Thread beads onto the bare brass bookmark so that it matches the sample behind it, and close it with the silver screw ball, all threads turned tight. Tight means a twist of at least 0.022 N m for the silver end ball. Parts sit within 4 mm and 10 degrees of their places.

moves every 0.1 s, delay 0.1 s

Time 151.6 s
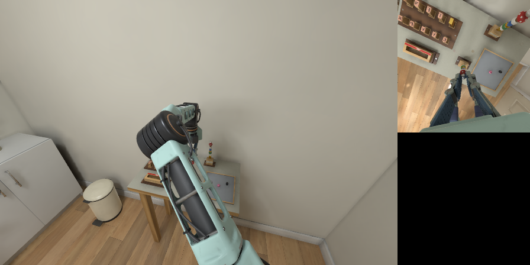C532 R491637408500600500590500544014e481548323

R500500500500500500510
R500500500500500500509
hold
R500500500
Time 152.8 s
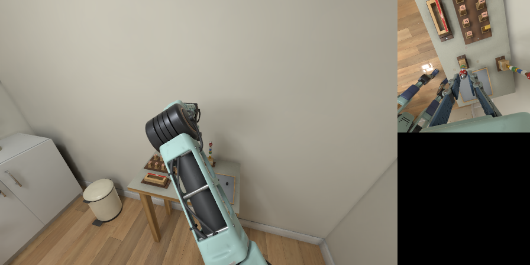C532 R491637408500600500506500600023e487543324

R499500500499441501500
R500499501500442500500
R500500500500441500500
R500500500500441500500
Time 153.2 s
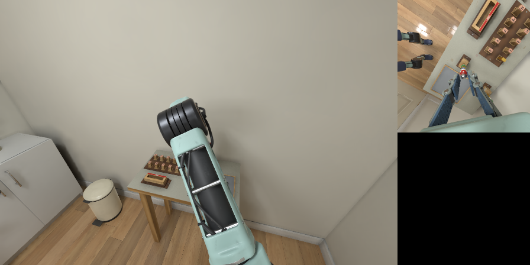C532 R491637409500600500426500567023e494540325

R500500500500441501500e511496501
R500500499500442501500
R500500500500442500500
R500500500500441500500
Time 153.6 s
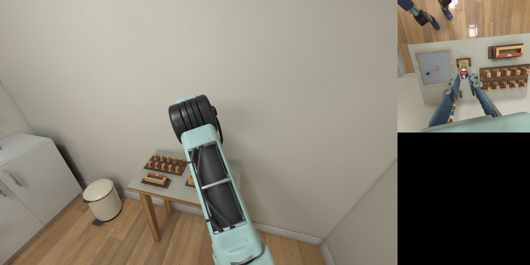C532 R491636409500600500401500483023e499538326

R499500500499442500500
R500500500500442500500
R500500500500442500500
R500500500500442500500
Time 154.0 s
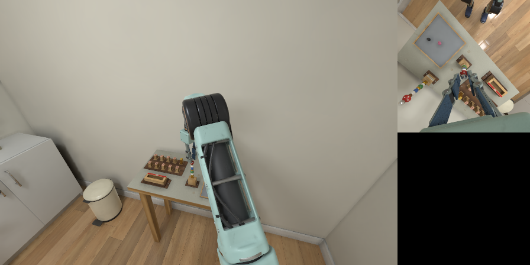C532 R491636409500600500450500413023e506537327

R500500500500441501500
R500500500500441501500
R500500500500443500500
R499500500500453500500e506501503
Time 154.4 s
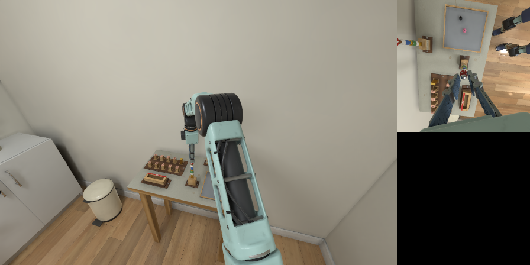C532 R491636409500600500536500407023e512537329

R500500500500465500488
R500500500500481500500
R501500500500494500500
hold
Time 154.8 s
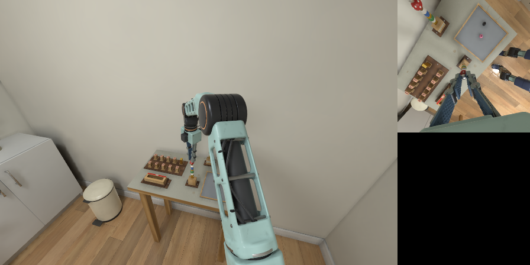C532 R491636409500600500565500424015e513537329

R500500500500503500500
R500500500500515500496
R500500500500528500500
R500500500500542500500
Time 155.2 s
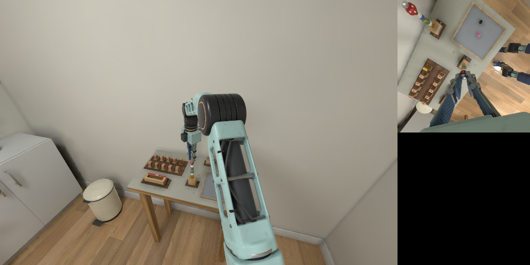C532 R491636409500600500547500412015e512537329

R500500500500553500500
R500500500500557499500
R499500500500558499500
R500500500500559500500
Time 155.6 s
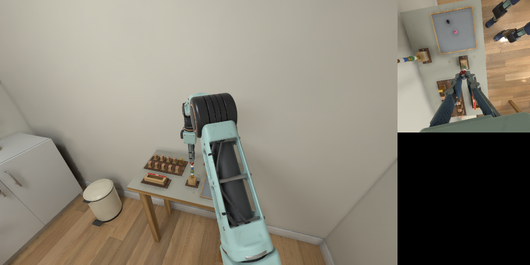C532 R491636409500600500464500407015e507537328

R500500500500558500500
R500500500500558500500
R500500500500559500500
R500500500500558500500e483504497
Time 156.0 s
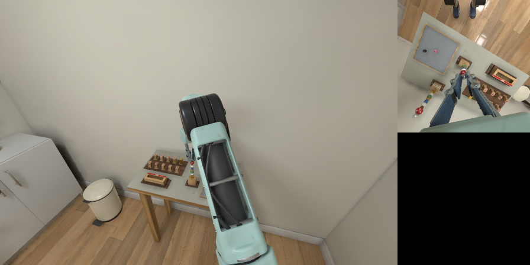C532 R491636408500600500405500469015e501538326

R500500500500558500500
R500500501500559499500
R501500500500558499500
R500500500500558500500
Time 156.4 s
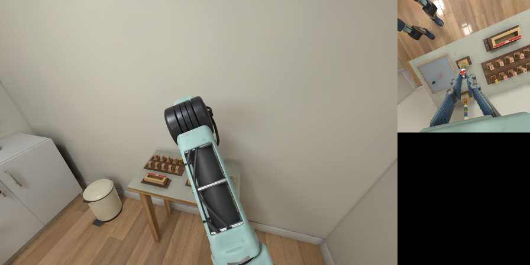C532 R491637408500600500416500554015e494540325

R500500500500559500500
R500500500500558499500
R500500500500557499500
R500500500501558500500
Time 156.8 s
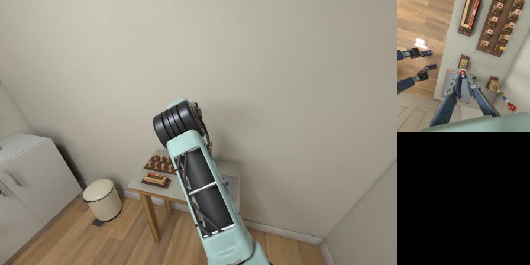C532 R491637408500600499490501599015e489543325

R500499501501558500500
R500499501500558500500e484510498
R500499500500557500500
R500499500500547499500
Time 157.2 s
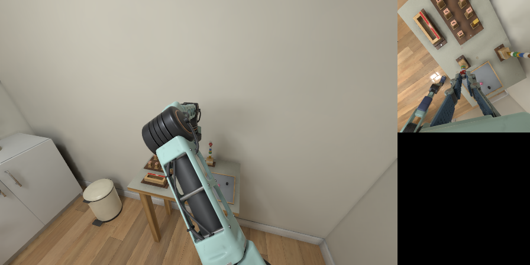C532 R490637408499600500563501578015e484546324

R500499500500534499500
R500500500500519500500
hold
R501500500
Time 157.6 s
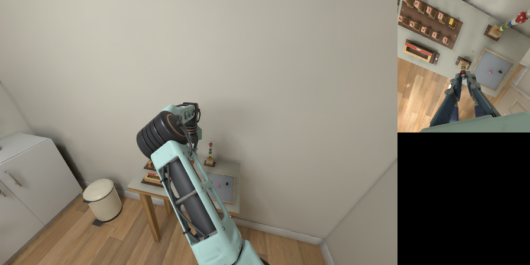C532 R490637409500600500590500544015e481548324

hold
R500500500500500500510
R500500500500500500509
hold
hold
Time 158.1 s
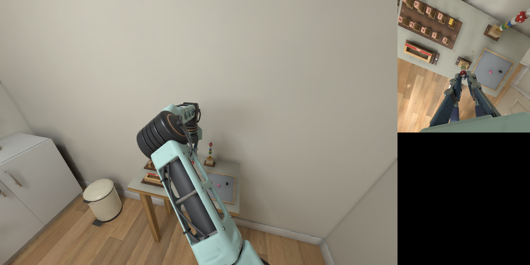C532 R491637409500600500590500544021e481548324

R500500500500498500500
R500500500500486500500
R500500500500472500500
R500500500500458500500
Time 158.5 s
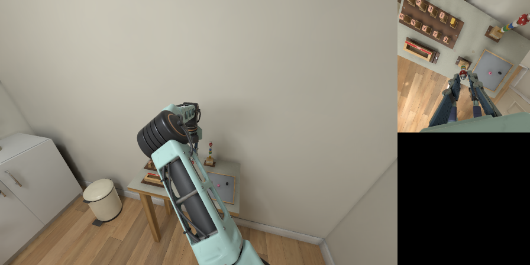C532 R491637409500600500582500557024e482547324

R500500500500447500500
R500500500500442500500
R500500500500441500500e511493501
R500500500500442500500
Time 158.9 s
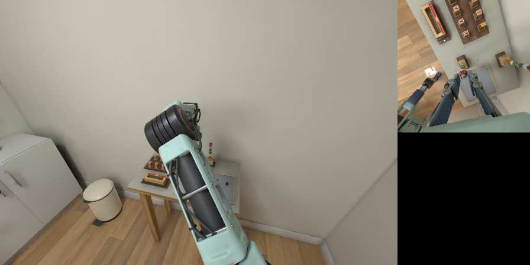C532 R491637409500600500527500596024e486544324

R500500500500441500500
R500500500500442500500
R500500499499442500500
R500500500499441500500
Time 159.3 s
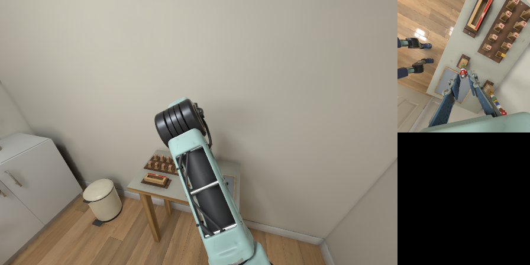C532 R490637408500600500433500574024e493540325

R500500500500442501500
R500500500500442501500e511496502
R500499500500443500500
R499500500500442500500
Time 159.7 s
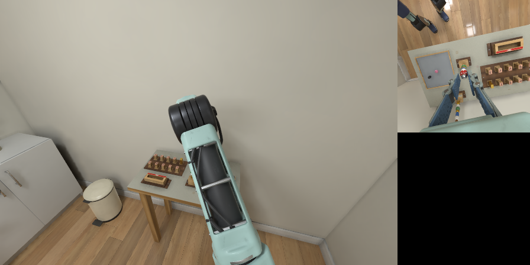C532 R491637409500600500400500495024e499538326

R500500500499441500500
R501500500499441500500
R500500500500441500500
R500500500500442501500
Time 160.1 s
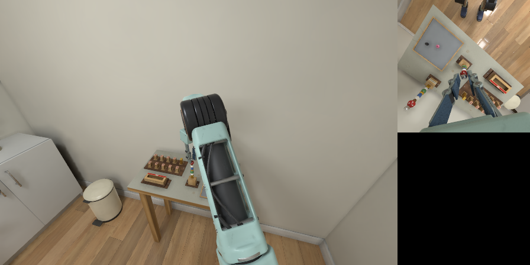C532 R491637409500600500433500426024e504538327

R500500500500442501500
R500501500500442500500
R500500499500443500500
R500500500500453500500
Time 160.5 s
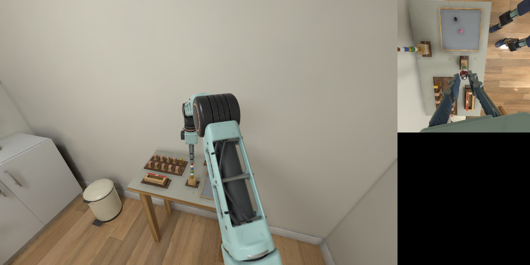C532 R491637409500600500516500401024e510537329

R500500500500465501488e505501501
R499500500500482501500
R499500500500494500500
hold
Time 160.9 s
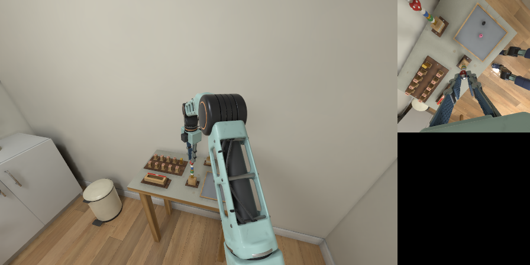C532 R490636409500600500564500423015e513537329

R500500500500503500500
R500500500500514500496
R500500500500528500500
R500500500500543500500
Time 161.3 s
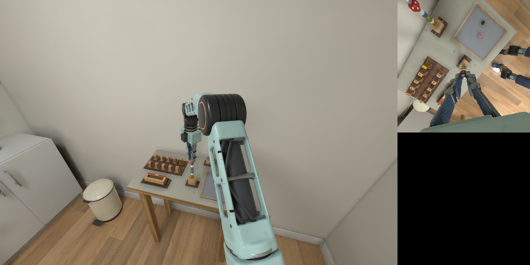C532 R490637409500600500553500415015e512537329

R500500500500553500500
R500500500500557499500
R500500500500558499500
R500500500500559500500
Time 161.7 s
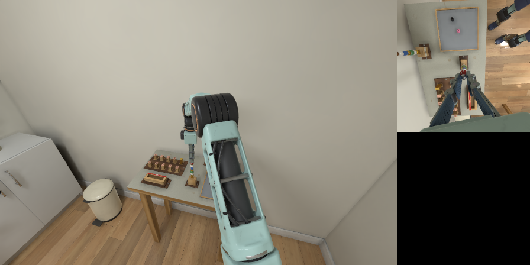C532 R491637409500600500487500401015e508537328

R500500500500558500500
R500500500500559500500
R500500500500559500500
R501500500500559500500
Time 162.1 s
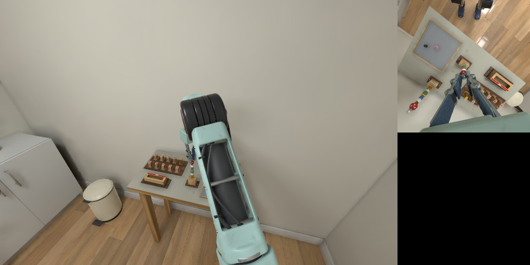C532 R490637409500600500415500448015e502538327

R501499500500558499500e483504497
R500499500500558499500
R499500500500558500500
R500500500500559500500
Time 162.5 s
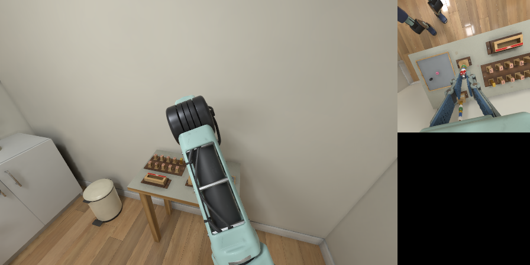C532 R491637408500600500410500544015e495540325

R500500501500559500500
R500500501501559499500
R500499500501558499500
R500499500500559500500e484508497
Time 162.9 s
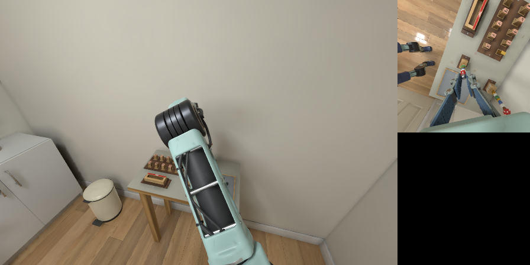C532 R490637409500600500479500598015e489543324

R500499500500558500500
R500500500500559500500
R501500500501557500500
R501500500500548500500
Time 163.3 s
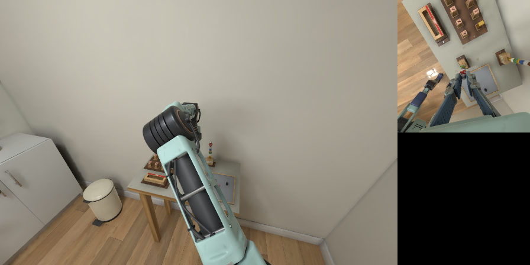C532 R490637408500600500553500585015e484546324

R500500500500535499500
R500500501500519499500
hold
hold
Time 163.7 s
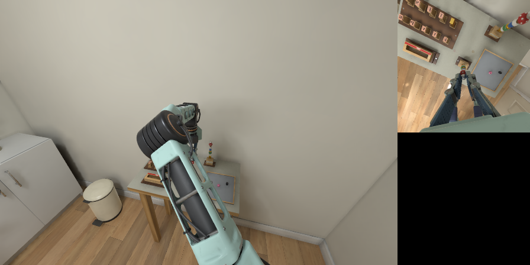C532 R491637409500600500590500544015e481548324

hold
R500500500500500500510
R500500500500500500509
hold
